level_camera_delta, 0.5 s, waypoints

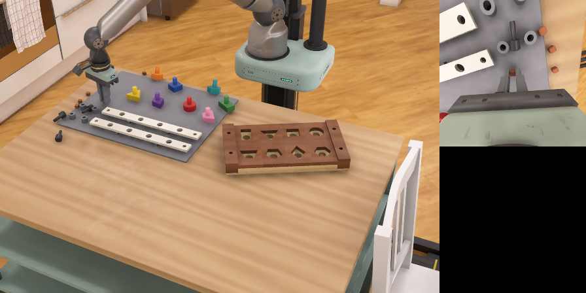R -404 1068 1695, -1 100 1, -78 -1 63, 12. Camera 1098, -1 60 80, 100 1 0

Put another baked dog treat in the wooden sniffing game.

R562450467500492499497
